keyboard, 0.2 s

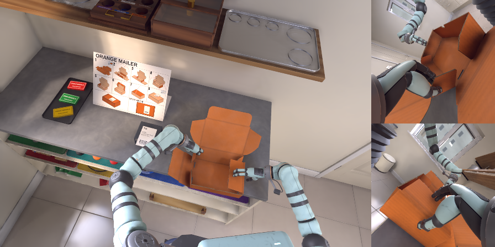R 360 1023 366, -37 92 8, -91 -38 18, 65, tips 13 0 104, 18 79 105, 4 78 105. L 142 1032 493, 24 95 21, -92 15 36, 13, tips 13 -26 104, 18 -51 105, 4 -52 105. Base. Camera 1967, 8 84 54, 100 -9 0

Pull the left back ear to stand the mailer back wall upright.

R> x1 L> x7 thumb 0 -2 0 index 0 4 0 middle 0 3 0
